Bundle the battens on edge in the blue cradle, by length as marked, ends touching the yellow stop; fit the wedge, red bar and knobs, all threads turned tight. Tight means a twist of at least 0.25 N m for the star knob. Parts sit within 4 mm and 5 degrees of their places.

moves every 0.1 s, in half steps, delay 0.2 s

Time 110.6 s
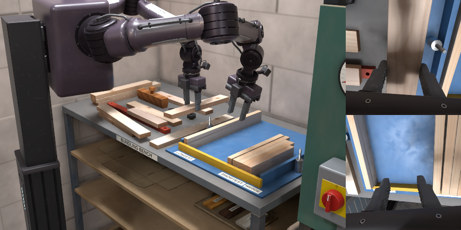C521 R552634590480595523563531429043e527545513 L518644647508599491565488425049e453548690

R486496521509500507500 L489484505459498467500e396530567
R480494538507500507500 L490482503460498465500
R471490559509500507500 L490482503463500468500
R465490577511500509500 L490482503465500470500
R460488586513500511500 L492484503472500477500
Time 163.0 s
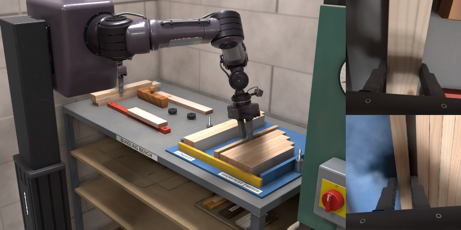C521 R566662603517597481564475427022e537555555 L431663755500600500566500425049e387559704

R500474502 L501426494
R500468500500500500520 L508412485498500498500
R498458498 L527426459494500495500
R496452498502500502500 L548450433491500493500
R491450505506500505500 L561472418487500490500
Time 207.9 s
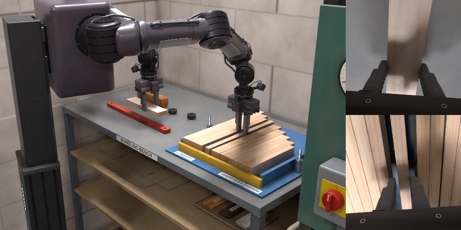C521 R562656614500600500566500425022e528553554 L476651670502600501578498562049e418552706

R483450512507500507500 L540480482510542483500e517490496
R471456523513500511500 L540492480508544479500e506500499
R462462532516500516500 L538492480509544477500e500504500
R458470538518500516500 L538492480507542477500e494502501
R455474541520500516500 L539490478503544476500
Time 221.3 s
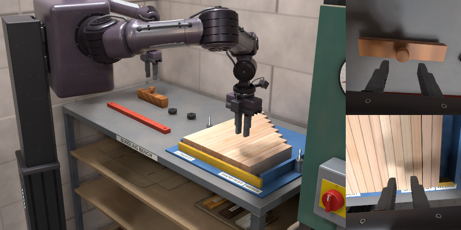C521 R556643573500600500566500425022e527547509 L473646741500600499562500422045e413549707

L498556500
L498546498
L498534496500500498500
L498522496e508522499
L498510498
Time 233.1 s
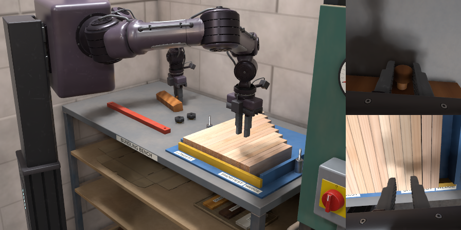C521 R556643573500600500566500425022e527547509 L505669737512599506542500409027e432568702

L489474489514502467500
L487476489514500465500
L483476488514500465500
L481478490514500465500
L481480490514502465500
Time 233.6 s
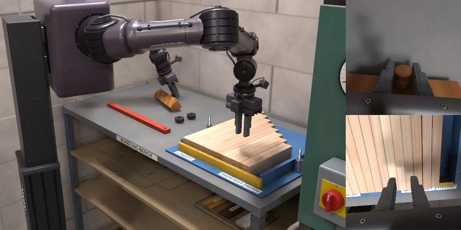C521 R556643573500600500566500425022e527547510 L502663735543588520542500409027e404566707

L481484488514502465500
L483484488516500466500
L483486490516500466500
L483486490514500465500
L481490490514500465500
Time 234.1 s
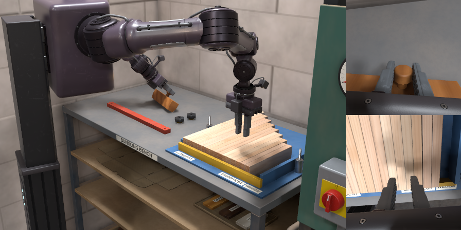C521 R556643573500600500566500425022e527547510 L497659733568566531541500409027e388566705

L481490490514500465500
L481494490514500467500
L483496490513500469500
L483498490511500473500
L487500492508500479500
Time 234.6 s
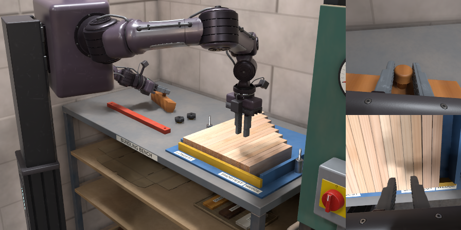C521 R556643573500600500566500425022e527547510 L491656731585536539541500409027e388572704

L491500493506500485500
L496502496503500492500
L498502496
L500502498500500500500
hold
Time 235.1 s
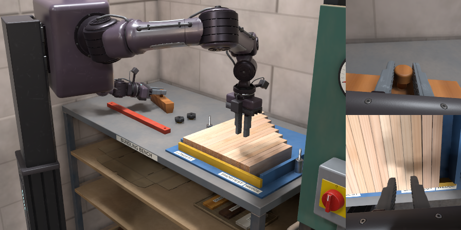C521 R556643573500600500566500425022e527547510 L488656730590519540541500409027e391577703

hold
L498498498500500500500
hold
hold
hold
L498496498
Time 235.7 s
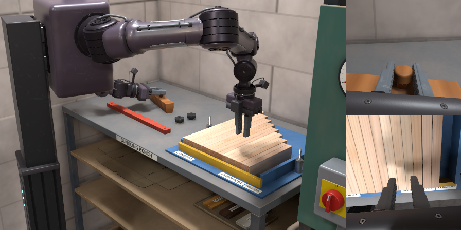C521 R556643573500600500566500425022e527547510 L488656730590518540541500409027e391577703

hold
hold
hold
L498498498500500500518
hold
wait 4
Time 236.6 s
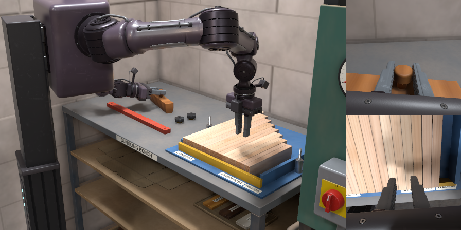C521 R556643573500600500566500425022e527547510 L488656729590519540541500409035e391577703

L500498498
L502500498497500506500
L504504498494498513500
L500502498491498523500
L495500493486500533500
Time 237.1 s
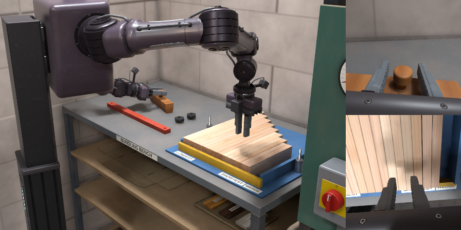C521 R556643573500600500566500425022e527547510 L489656730588524541542500409045e390575703

L489496493481502542500
L485494490478502550500
L483490488476500552500
L485486490476500552500
L485482492478502552500
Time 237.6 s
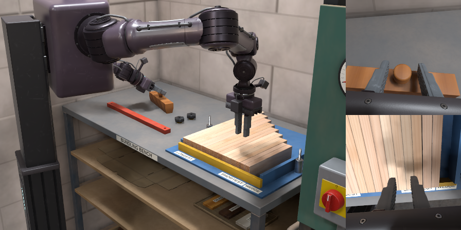C521 R556643573500600500566500425022e527547510 L486655728571563532542500409045e379562702

L487478492478502554500
L492474495476500554500
L498468500476498554500
L502466498478500552500
L506468499479500548500e631492513
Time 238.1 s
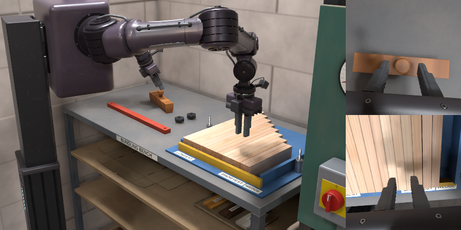C521 R556643573500600500566500425022e527547510 L484649728532594515542500409045e391562706

L508474499481500540500
L508480499489500529500
L504488496494500517500
L500492498497500508500
hold
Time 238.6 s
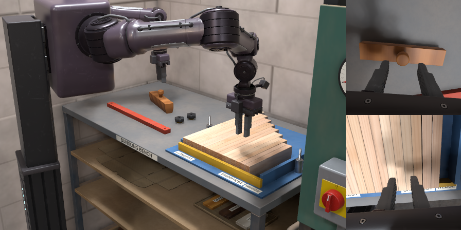C521 R556643573500600500566500425022e527547509 L486642728501600501541500409045e416560707

L498500498
hold
hold
hold
L500498498
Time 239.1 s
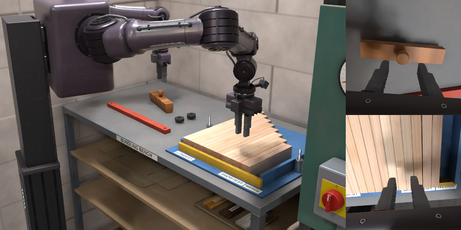C521 R556643573500600500566500425022e527547510 L486642728500600500542500409045e417560707

L500498498
hold
hold
L494512495e506492499
L489530495e504494500
L488544497e506498499
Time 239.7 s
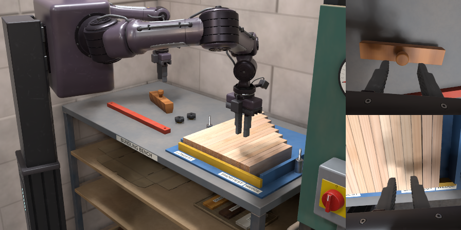C521 R556643573500600500566500425022e527547510 L486643728500600500541500409045e417559707

L490556497e516508500
L496554498
L498548498
L500534498
L498524498
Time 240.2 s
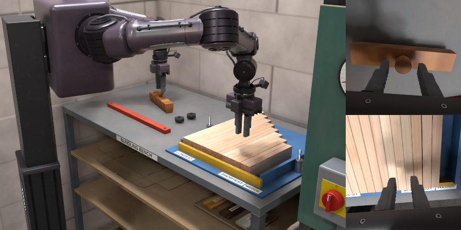C521 R556643573500600500566500425022e527547510 L484657728500600500542500409045e419561706

hold
hold
L498498496
L498498496500500500460
L498498498500500500460
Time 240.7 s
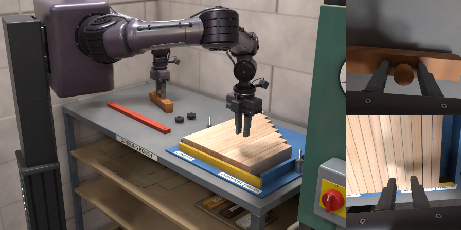C521 R556643573500600500566500425022e527547510 L484661728500600500541500409045e419563706

L500498498500500500460
L498498498500500500461
hold
hold
L498494498
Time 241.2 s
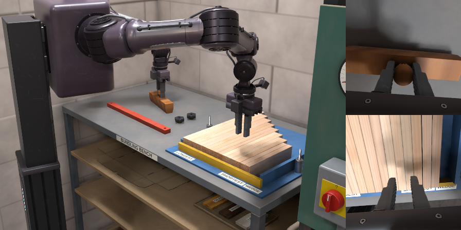C521 R556643573500600500566500425022e527547510 L484661728500600500541500409027e419563706

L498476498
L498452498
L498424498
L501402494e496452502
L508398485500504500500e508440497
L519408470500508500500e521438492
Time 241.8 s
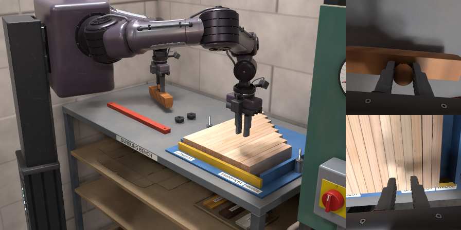C521 R556643573500600500566500425022e527547509 L484649728500600500541500409027e416556707

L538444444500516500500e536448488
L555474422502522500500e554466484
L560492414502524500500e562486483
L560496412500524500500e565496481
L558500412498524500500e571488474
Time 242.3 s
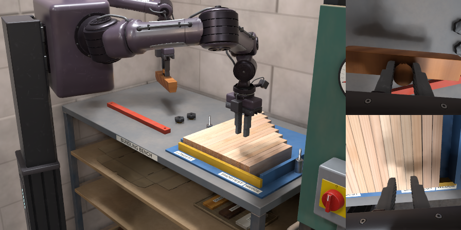C521 R556643573500600500566500425022e527547510 L495633714500600501528501404027e425545704

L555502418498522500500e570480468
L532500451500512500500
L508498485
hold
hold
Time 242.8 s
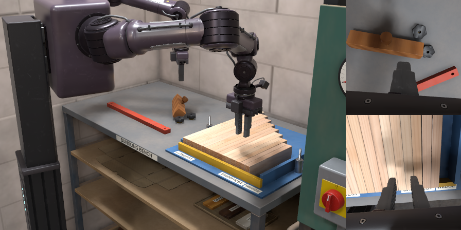C521 R556643573500600500566500425022e527547509 L508633696499600500512500401000e437541699

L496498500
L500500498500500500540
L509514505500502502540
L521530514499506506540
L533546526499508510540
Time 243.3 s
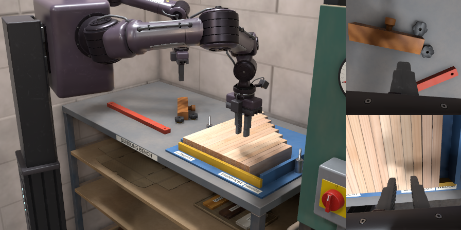C521 R556643573500600500566500425022e527547509 L508634697499600500512500401000e439542698

L543560533501510510540
L544564535501510510531
L539562532499510510500
L530546523499508508500e582568411
L520528516502506504500e561562420
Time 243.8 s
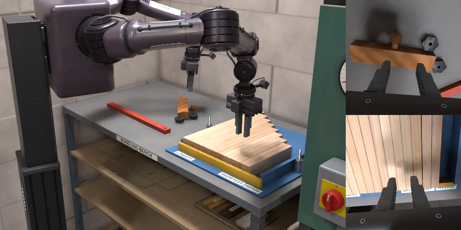C521 R556643573500600500566500425022e527547509 L519649705489599499503500400050e461554684

L511510507e536542448
L500502500e515522475
Le505512489
hold
L492500499
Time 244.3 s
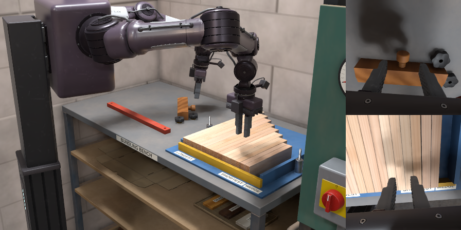C521 R556643573500600500566500425022e527547509 L524655708486599500500500400050e469562674

L488514497
L486530496
L482546498
L480552500
L482546500
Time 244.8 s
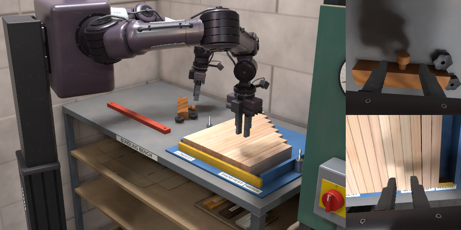C521 R556643573500600500566500425022e527547509 L523660708486599500500500400050e469566674

L486536498
L490526497
L491522495
L490512497
hold
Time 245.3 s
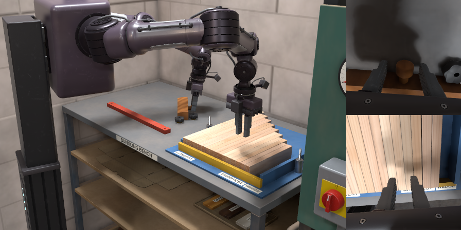C521 R556643573500600500566500425022e527547509 L521671709486599500500500400050e469573671

hold
L492496497500500500460
L492496497500500500460
L494498497500500500460
hold
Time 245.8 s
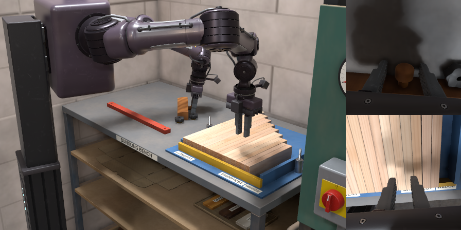C521 R556643573500600500566500425022e527547509 L521673708486599500500500400050e469574671

L492496495500500500460
hold
L490496497
L488496501500500496500
L486490502501500492500
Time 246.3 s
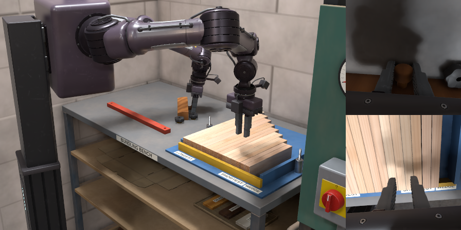C521 R556643573500600500566500425022e527547509 L521673708486599500499500400027e469574671

L483484504500500484500
L485478504499500476500
L487474505498500468500
L488474503498500466500
L486474502498500464500
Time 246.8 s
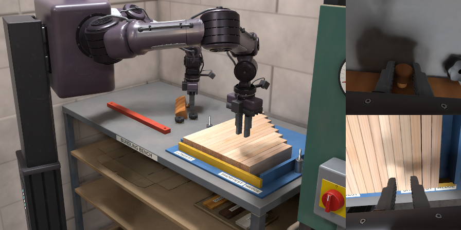C521 R556643573500600500566500425022e527547509 L519669710505600501499501400027e450564693

L486474502498500462500
L483474504498500462500
L481476504498500464500
L480480502498500464500
L478482500498502462500
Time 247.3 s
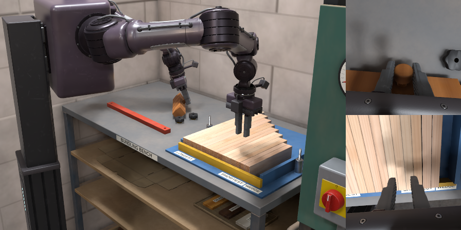C521 R556643573500600500566500425022e527547509 L515662712540592500500500400027e421562706

L478484498500502462500
L480484498500500462500
L482486498498500464500
L480488498498500464500
L480490498500500462500
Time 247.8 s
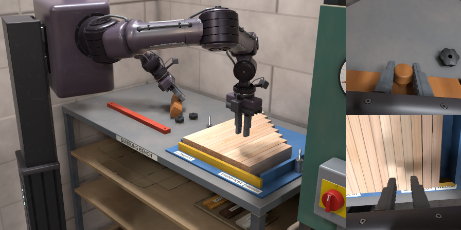C521 R556643573500600500566500425022e527547510 L510659712570571500500500400027e399565707

L478492498500500462500
L478492500500500464500
L480494498500500466500
L484496498499500470500
L486496498499500476500
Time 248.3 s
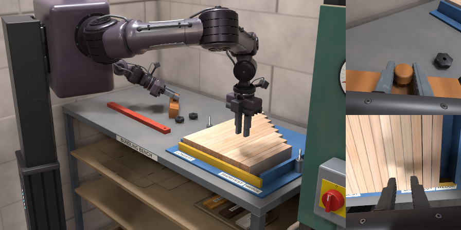C521 R556643573500600500566500425022e527547510 L504657712590543500500500400027e392569705

L490498497500500484500
L494498497499500490500
hold
hold
L500500498500500500518
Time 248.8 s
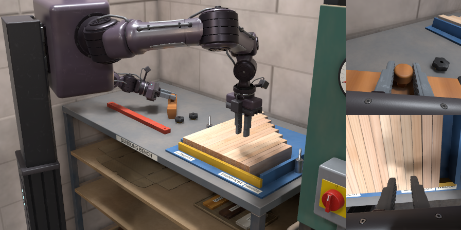C521 R556643573500600500566500425022e527547510 L502657712596529499499500400027e394574705

hold
hold
hold
hold
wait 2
L498498498501500506500
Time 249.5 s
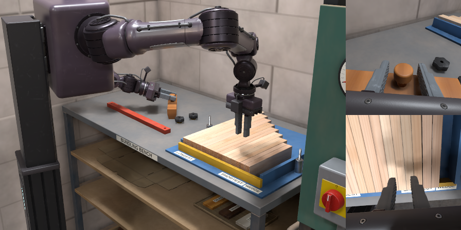C521 R556643573500600500566500425022e527547510 L502657712596529499499500400045e394574705

L496498498500500514500
L494498497501500526500
L492498497500500536500
L488496499501500546500
L486494496502500553500
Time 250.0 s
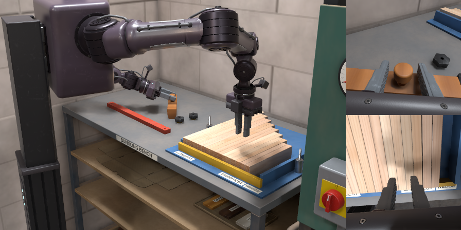C521 R556643573500600500566500425022e527547510 L501657712590543500500500400045e390568705

L484490496502500559500
L482488498499500562500
L486480498501500564500
L490476499501500564500
Re502502504 L494474497501500563500e626474508
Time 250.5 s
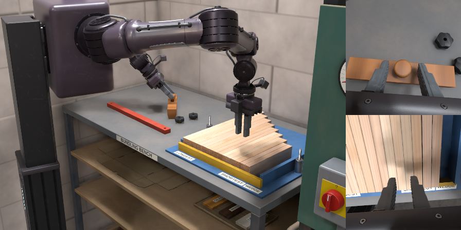C521 R556643573500600500566500425022e527547510 L497655712557582500500500400045e394562706

L498472498501500561500
L502474498500500550500
L505480494500500540500
L503486494501500524500e577484480
Le538488488
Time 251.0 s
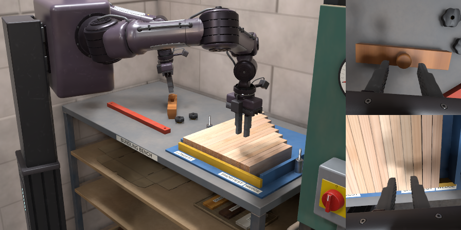C521 R556643573500600500566500425022e527547509 L497648712508600500499500400045e424555705

hold
L496500500500500500500
hold
L500514498
L500532498500502500500
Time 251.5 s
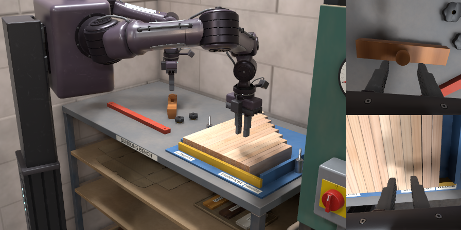C521 R556643573500600500566500425022e527548509 L497647712500600500500500400045e428554704

L500544500
L498552500500502500500
L496548500
L498534500
L498518498
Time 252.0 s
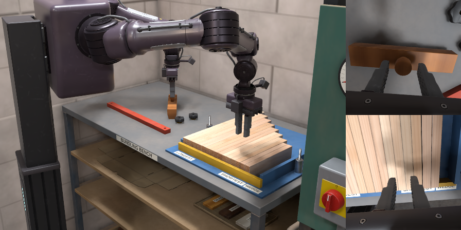C521 R556643573500600500566500425022e527548509 L498658712500600500498500400045e431559703

hold
hold
L498498500500500500460
L498498500500500500460
L498498498500500500460
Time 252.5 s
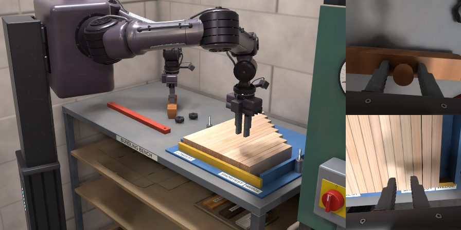C521 R556643573500600500566500425022e527548509 L498662712500600500498500400045e431560703

hold
hold
L498498498500500500463
hold
hold
